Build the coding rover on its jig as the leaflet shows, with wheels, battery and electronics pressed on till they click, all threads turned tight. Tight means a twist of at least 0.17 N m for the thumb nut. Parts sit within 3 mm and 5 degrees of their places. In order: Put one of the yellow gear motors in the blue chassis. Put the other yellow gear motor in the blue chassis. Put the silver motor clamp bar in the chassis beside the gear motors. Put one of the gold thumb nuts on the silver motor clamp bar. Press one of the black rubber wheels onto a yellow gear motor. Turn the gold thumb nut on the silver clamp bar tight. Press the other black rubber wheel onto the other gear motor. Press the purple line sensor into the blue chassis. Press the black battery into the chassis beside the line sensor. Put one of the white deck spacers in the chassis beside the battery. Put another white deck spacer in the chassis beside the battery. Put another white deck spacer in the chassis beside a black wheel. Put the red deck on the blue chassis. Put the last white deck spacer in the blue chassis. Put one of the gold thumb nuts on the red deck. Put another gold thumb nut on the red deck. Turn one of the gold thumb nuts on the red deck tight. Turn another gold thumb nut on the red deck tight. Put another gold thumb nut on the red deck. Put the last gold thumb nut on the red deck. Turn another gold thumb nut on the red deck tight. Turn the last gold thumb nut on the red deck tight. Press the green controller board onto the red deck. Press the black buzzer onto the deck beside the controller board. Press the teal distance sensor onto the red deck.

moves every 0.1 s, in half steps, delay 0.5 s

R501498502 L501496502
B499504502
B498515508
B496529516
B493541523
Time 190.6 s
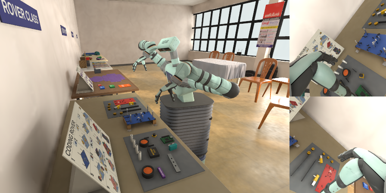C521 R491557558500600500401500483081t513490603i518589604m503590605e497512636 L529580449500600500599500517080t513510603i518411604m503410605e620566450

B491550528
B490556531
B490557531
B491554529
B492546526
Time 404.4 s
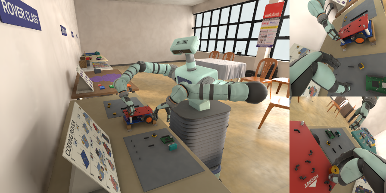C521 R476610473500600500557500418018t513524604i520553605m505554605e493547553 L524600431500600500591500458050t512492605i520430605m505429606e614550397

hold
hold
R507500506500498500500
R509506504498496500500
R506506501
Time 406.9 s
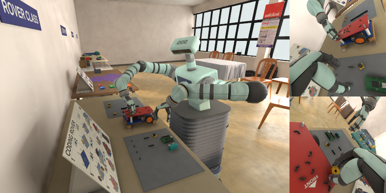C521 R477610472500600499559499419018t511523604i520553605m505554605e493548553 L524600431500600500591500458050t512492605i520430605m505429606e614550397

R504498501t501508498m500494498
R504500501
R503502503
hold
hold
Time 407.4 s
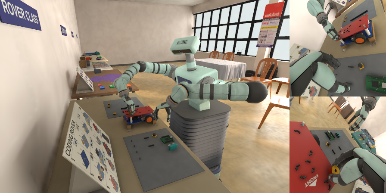C521 R477610473500600499559499419018t513524604i520553605m505554605e493548553 L524600431500600500591500458050t512492605i520430605m505429606e614550397

hold
Rt500505499i500499500m500497499
Rt500501500i500501500m500499500 L499496504500502500500t500497500i500503500m500503500
R503494503t500499500m500501500 L486490515500512500500t500495500i500505500m500505500
R503492503t500498500i500502500m500502500 L468484531500528500500m500506500
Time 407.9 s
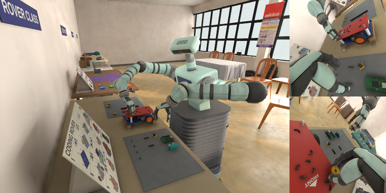C521 R477611472500600499559499419018t513523604i520553605m506554605e493548553 L524600431500600500591500458050t512492605i520430605m505429606e614550397

R501484502t500498500i500503500m500503500 L440486553500552500500t500496500i500505500m500506500
R499474504t500498500i500503500m500503500 L414492574500574500500t500496500i500504500m500504499
R497456514t500495500i500505500m500506500 L401496587500584500500i500501500
R493438529t500496500i500505501 L397498594500588502500t501493499i500503500m500504499
R482434557 L398496597500590502500t500499500i500501500m500501500
R473444584e496462559 L403500594500588502500m500499500
R467464603i500501500 L414516582500576502500
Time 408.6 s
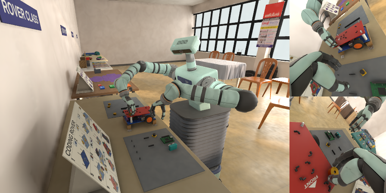C521 R477609472500600500559499419023t512520605i520556605m506556605e494547553 L513598440500600500574500433039t513487605i520435605m505436606e590567395

R462482612 L431530563499560504500t500501500
R462492614 L460534538499536504500
R462496614 L486530515498514501500
R466498607 L500516502500504502500
R469500595 L504504499
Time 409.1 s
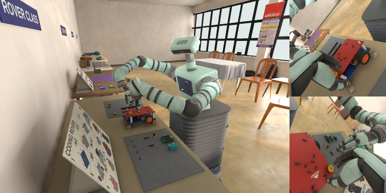C521 R472595486500600499559499419033t512516605i520561606m506562605e493536568 L485598465501600500498500400033t513483605i520438605m505438605e545573421

R477506570
R485512544
R493508521
R501502506502500500500
hold
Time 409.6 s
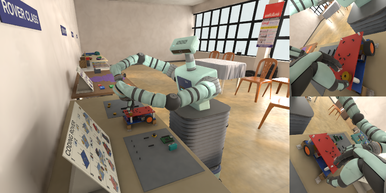C521 R461594517500600499559499419033t512516605i520562606m506562605e493536590 L477606472500600500474500403034t513484605i520438605m505437605e537575432

hold
hold
hold
R502496499
R503496497
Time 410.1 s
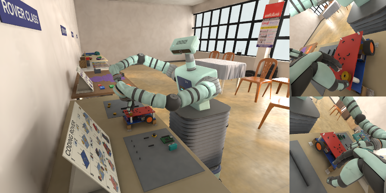C521 R458596525500600499559499419033t512516605i520562606m506562605e493537593 L477606472500600500475500403034t513484605i520438605m505437605e538575431

hold
R504498499
hold
hold
R502496499
R504496491494500501500
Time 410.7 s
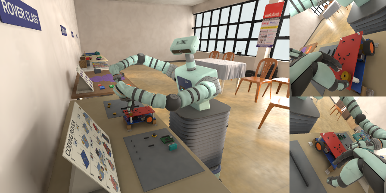C521 R458596525500600500559500419033t512516605i520562606m506562605e493537592 L477606472500600500475500403034t513484605i520438605m505437605e538575431

R506496477485498501500
R507494463478496499500e493516488
R507490448467496498500e493518486
R507486436457500498500e488532491
R504478425449504500500e485540492
R497470421442508500500e485546492
R486462421436516499500e485550492
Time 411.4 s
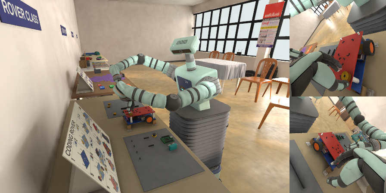C521 R458596521500600492560493420033t512516605i520562606m506562605e492539592 L477606472500600500475500403034t513484605i520438605m505437605e538575431

R473456425435526498500e487556495
R458452436435536495500e488564497
R439454454440546492500e490570500
R420466474448556487500e495572503
R406486498458564479500e497578503
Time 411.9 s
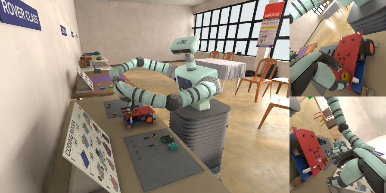C521 R458590500500586449557458429033t512516605i520562606m506562605e489548591 L477606472500600500475500403034t513484605i520438605m505437605e538575431

R398512520468568470500e501582506
R399544541481566460500e506582510
R410574558495560453500e510582511
R417596579512554451500e513570514
R416598607537548458500e511540515
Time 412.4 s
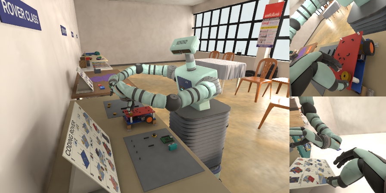C521 R440579486475550417525420445033t512516605i520562606m506562605e487565592 L477606472499600500475500403034t513484605i520438605m505437605e538575431

R416574632560536472500e503500515
R426540651573524481500e497470512
R447512658574512483500
R470494657567504479500
R496484643556496474500
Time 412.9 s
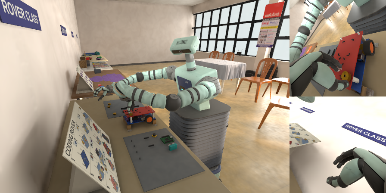C521 R413598503453563438462422450033t512516605i520562606m506562605e490582597 L477606472499600500475500403034t513484605i520438605m505437605e538575431

R518478620542486471500
R535476591528480468500
R549476561516474467500
R552472539505470470500e495474486
R551472527498470475500e495478486
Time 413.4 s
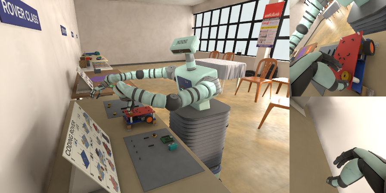C521 R398607546464593495443474422033t512516605i520562606m506562605e490571603 L477606472500600500475500403034t513484605i520438605m505437605e538575431

R545470519496472481500e496484485
R539472516495474486500e495488486
R532476512494478490500
R525480508495482495500
R517486504497488495500
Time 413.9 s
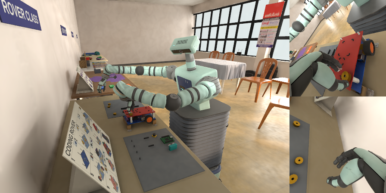C521 R409602566490599506460502408033t512516605i520562606m506562605e490564605 L477606472500600500475500403034t513484605i520438605m505437605e538575431

R512490501499494498500
R508494500
hold
hold
hold
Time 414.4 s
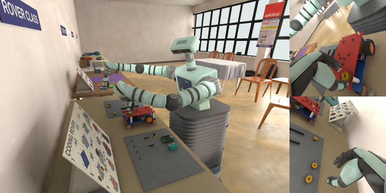C521 R417597569499600500481500402033t512516605i520562606m506562605e490562604 L477606472500600500475500403034t513484605i520438605m505437605e538575431

hold
hold
R507496498
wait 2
R506506499t500499500i500502500m500502500
R506520499500502500500
R504542499
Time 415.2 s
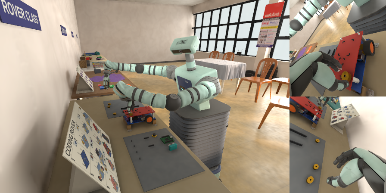C521 R418596569500600500483500402033t512516605i520562606m506562605e490562604 L477606472500600500475500403034t513484605i520438605m505437605e538575431

R504562499
R504574499
R504576499
R507574498
R507566498
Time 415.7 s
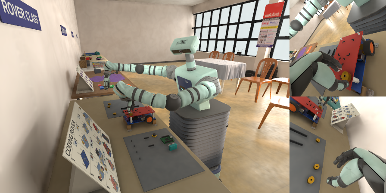C521 R418600569500600500482500402035t512516605i520563606m506563605e491565606 L477606472500600500475500403034t513484605i520438605m505437605e538575431

R504546499e496520481
R504528499
R504510499
R506500499
hold
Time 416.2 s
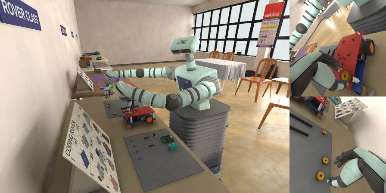C521 R418621569500600500482500402036t512515605i520563606m506564605e491576606 L477606472500600500475500403034t513484605i520438605m505437605e538575431

hold
hold
hold
R505502497
R505510495500498500500
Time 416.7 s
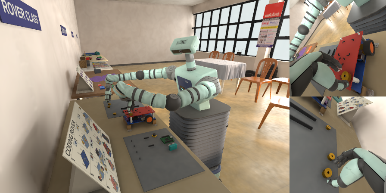C521 R418627569500600500482500402036t512515605i520563606m506564605e491577605 L477606472500600500475500403034t513484605i520438605m505437605e538575431

R505520497
R507526498
R506522499
R504514499t501504500i500496500m500497500
Rt501506500i500494500m500495500
R507496498t500506500
Rt500506500i500494500m500495500
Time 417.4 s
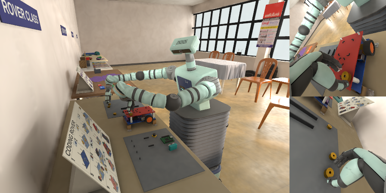C521 R418631569500600500483500402036t512515605i520563606m506564605e491579603 L477606472500600500475500403034t513484605i520438605m505437605e538575431

Rt500505500i500494500m500495500
Rt500505500i500494500m500495500
R504496499t500505500m500495500
Rt500500499i500499499m500495500
Rt500505499i499496499m500499500
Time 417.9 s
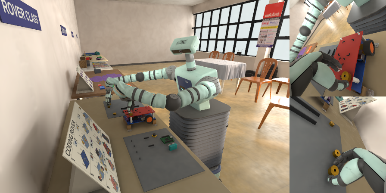C521 R418635568500600500483500401026t513520605i520558606m506559605e491581602 L477606472500600500475500403034t513484605i520438605m505437605e538575431

Rt501511497i499494498m500497498
Rt501517495i499492498m499496497
Rt501517495i499492498m499495497
R506494499
R506484499m500494498
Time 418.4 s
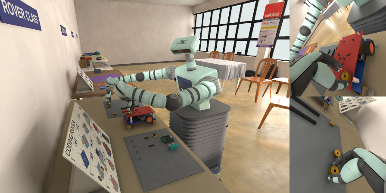C521 R418635569500600500483500402020t513522605i521554606m506554606e491581602 L477606472500600500475500403034t513484605i520438605m505437605e538575431

R507468498t502514496i498491497
R515446491500496502500
R529426482500490502500
R556414464500476500500e508462533
R583412446500464498500e509460531
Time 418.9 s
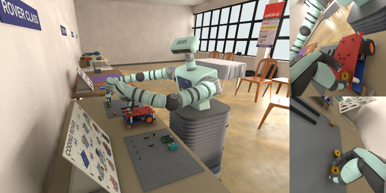C521 R418634569501600500483500402017t512524604i521553606m505554605e491580603 L477606472500600500475500403034t513484605i520438605m505437605e538575431

R601414434500456498500e509464523
R608424430499452498500e504472509
R610444428499450498500e499482498
R611464426499450498500
R609482426500450498500
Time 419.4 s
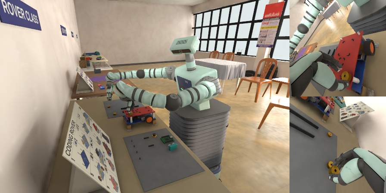C521 R427617563499600500496500400017t512524604i521553606m505554605e494571613 L477606472500600500475500403034t513484605i520438605m505437605e538575431

R609492426500450498500 L502496499
R611496424499450498500
R611498424499450498500
R611498426499450498500
R611498426500450500500
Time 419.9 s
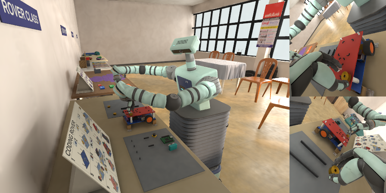C521 R456602543499600500540500408017t512524604i521553606m505554605e494566614 L477606472500600500475500403034t513484605i520438605m505437605e538575432

R606496427500452500500e479504419
R599498432499456498500e484504416
R578504449499464498500
R553508468498476500500
R527514484
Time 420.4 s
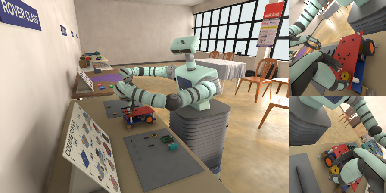C521 R485602523500600500578500437017t512524604i521553606m505554605e489569600 L477606472500600500475500403034t513484605i520438605m505437605e538575432

R509520496500498500500
Rt503514496
R502502500
R502498500
hold
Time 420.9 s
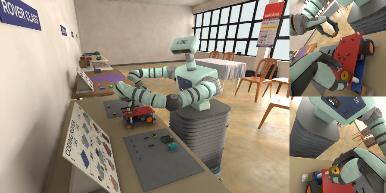C521 R506604508500600500594500465017t512524604i521553606m505554605e487571585 L477606472500600500475500403034t513484605i520438605m505437605e538575431

hold
hold
R500498502
R497498503
hold
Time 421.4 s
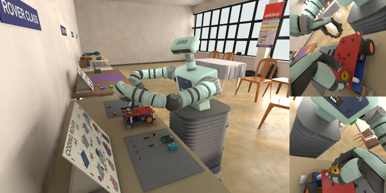C521 R506607508500600500594500465017t513524605i521553606m505554605e487572585 L477606472499600500475500403034t513484605i520438605m505437605e538575431

hold
R501506504 L501508502t500499500i500501500m500501500
R498514508 L501518502t500497500i500503500m500502500
R499512504 L501522502i500501500m500501500
R504506499 L501520502t500492499i500503500m500503500
R507504498 L504512501t500499500i500501500m500500501
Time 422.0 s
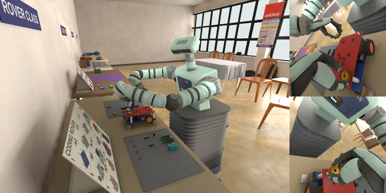C521 R505607509500600500594500465017t513524605i521553606m505554605e487572585 L477606472500600500475500403034t513484605i520438605m505437605e538575431

R505504497 Lt500495499i500503500m500503500
R502508499500500498500 Lt500502500i501500500m500501500
R502512500
Li500499500
hold
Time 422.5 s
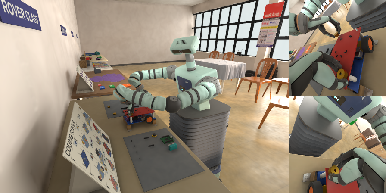C521 R505610509500600500594500465017t513524605i521553606m505553605e487574586 L477612472500600500475500403026t513479604i520441605m505439605e538578432

hold
hold
R502496500
hold
hold
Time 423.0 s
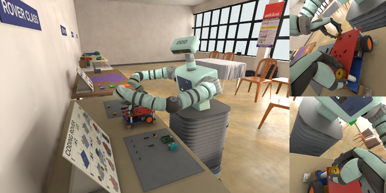C521 R505612509501600500594499465017t513524605i521553605m505553605e487576586 L477612472500600500475500403027t513480604i520441605m505441605e538578432

hold
Rt501515496
L504496501
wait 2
Rt500507498i499495499m500497499
Rt500500499i500499500m500499500
R502498500500526502500t500501500 L502496500499474498500
R502498500500570502500t500501500i500499500m500499500 L502496500499430498500
R503498503500598500500 L504496501500402500500
R503496503500608500500 L504496501500392502500
R502496500500610500500 L504498501501392502500
R502498500498608500500t502503500i499498499m500498499 L504498501501392502500
R504498501498608500500t502504500e502480511 L502496500502392500500
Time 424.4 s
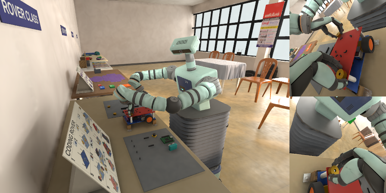C521 R505612509500600500587500451019t512522605i521553606m505554605e488576592 L477612472501600499490499400027t513481604i520441605m505441605e542580427

R504496501500608502500 L501496502502392500500
R500496500500610502500t501504499m500497498 L501498502500392500500t500499500i500501500m500501500
R500496500500610502500m500496498 L502496500500390500500t500494499i500503499m500503499
R502496500500610502500t501497499i500505500m500501499 L502496500500390502500t500495500i500505500m500505500
R502496500500610502500t500496499i500507500m500502499 L502496500500390502500
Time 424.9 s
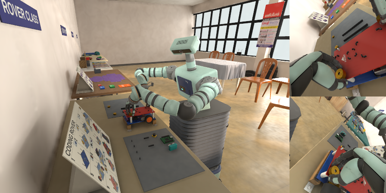C521 R506612509500600501503501400019t513523605i521553606m505555606e490569604 L477612472501600499580499441027t513481604i520441605m505441605e553577414

R502494500500558502500t500495499i500507499m500502498 L502496500498442500500t500498500i500499500m500499500
R504494501501470502500t500496500i500503500m500502499 L502496500498530500500t500497499i500501499m500500499
R503496503502412500500t500498500 L503498503498588500500t501492498i499503499m500503499
R501498502500392500500m500501501 L501496502500608500500t501489497i499506499m500505499
R500498502500390500500m500500501 L502496500500610500500m500505498
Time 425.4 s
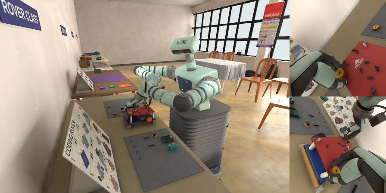C521 R506612509501600500415501448021t513523605i521555605m505557605e487557581 L477612472500600501592499540021t513477604i520443605m505443605e543567423

R500496502500390500500t499501500 L502496499500610500500t500490497i499508498m500507498
R500496500498390500500 L502496500502610500500
R500496500496390499500 L502496500502610500500
R500496500498390500500i499500500e496534474 L502496500502610500500
R500496500498392500500t500504500i499497500m500498500 L504496501502608500500
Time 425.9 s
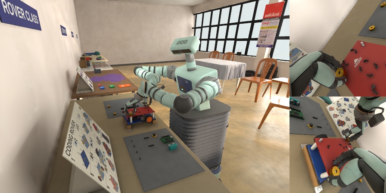C521 R506612509500600501449501414029t513518604i521559605m505559604e489568599 L477612472501600500600499492018t513474604i520443605m505444605e551574414

R502498499499392498500t500501500i499498500m500499500 L504496501502608500500t501495499i500503499m500504499
R504498499500390500500t500504500i500495500m500496500 L503496503500610500500t501500500i500499500m500499500
R504496501500440500500t500499500i500496500m500496500 L503494503500560500500t501500500i500498500
R504496501500530500500 L503494503498470500500t500501500i500497501m500498500
R504496501501590502500t500503500m500499500 L506494501498410500500m500498500
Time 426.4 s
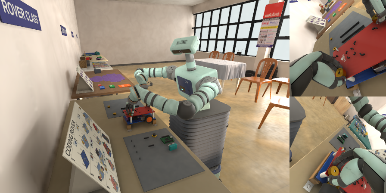C521 R505612509500600501549501413027t512519604i520559605m505559605e489574599 L477612472501600499543499410017t512474604i520444605m505444605e548579419

R504496501501608502500t501508499i499497499m500498499 L506494501500392502500i500499500
R501498502500610500500t501513497i499495498m500496498 L502496500500390502500
R500498502498610500500t501512497i499495498m500495498 L500498500500390500500
R500498500498610501500t501512497i499493498m500493498e502480511 L500498500500390502500e517476481
R502498500498610501500 L502498500501392502500
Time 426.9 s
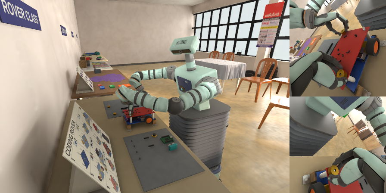C521 R505612509500600500576500435022t513521604i520555606m505555605e488574596 L477612472501600499509499400022t513476604i520442605m505442605e545579422

R502496500498608500500 L502496500501392502500t500502500i500502500m500503499
R502496500500608500500 L501496502500390500500
R502498500500610502500t501505499i500496499m500496499 L501496502500390500500t500501501i500501500m500501500
R502496500500610502500t500501500i499500500m500501500 L502498500500392500500t500496500i499502500m500502500
R502494500500560502500t500499500i500501500 L502496500500442502500t501491498i499504499m500503499
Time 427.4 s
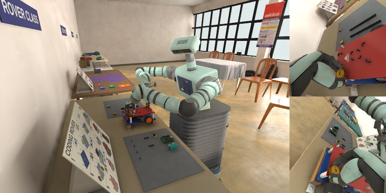C521 R505612509500600501482501402018t513525604i520554605m505556605e490567602 L477612472501600499591499458023t513476604i520441605m505440606e552573413

R502496500500470500500t500499500i500502500m500502500 L503496503500530502500t501486496i499506498m500506498
R501496502500412498500t500498500i500503500m500502500 L503498503499588498500
R501496504500392500500m500502500 L501496502499606498500i499507499m500505499
R501496502498390501500 L501496502502608500500i499508498
R500496500496390501500 L504496501502610500500t500493498i500507499m500504499
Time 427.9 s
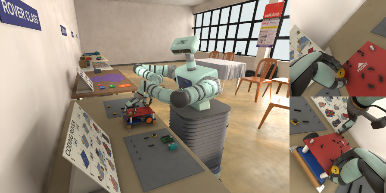C521 R505612509500600500408500461020t513524604i520555605m505556605e487555579 L477612472500600501585499552021t513477604i520443605m505443605e542564424

R500496500498390500500t500499500i500501500 L504496501500610500500t501491497m500504498
R500496502498390500500t500498500 L503496503500610500500t501490497i499508498m500505498
R500494500496390499500t500501500i500499500m500498500 L503496503502610500500
R502494499497392497500t500501500 L503496503502610500500i499507498
R502496500499392498500t500505500i500495500m500495500 L505496503500610500500t501495499i500503499m500503499
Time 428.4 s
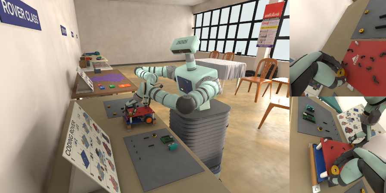C521 R506612509500600502468502405024t513522604i520558605m505559605e490568602 L477612472501600500596499472017t513473604i519443605m505445605e553573413

R504498501498390500500t500503500i500499500m500499500 L507496504500610500500t501500500i501500500m500499500
R504496499498416500500t500507498i500497499m500497498 L507496504500586500500t500501500i500499500
R504496501500462500500t501511497i499494498m500495498 L505496503498540500500t500501500i500497500m500498500
R504496501t501513496i499493498m500494498 L505496503498510500500i500497500m500498500
Li500498500
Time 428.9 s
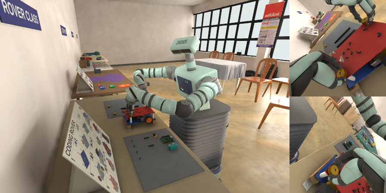C521 R505612509500600500566500425023t513522604i520557605m505557605e488574595 L477612472500600500524500403017t512474604i520443605m505445605e544578423

R502496500500500500500 L504496501
Lt500499499
Lm500501500
R504496501500526502500t500508498i499496499m500497499 L504496501498476500500
R504496501501570502500 L502496500498432500500
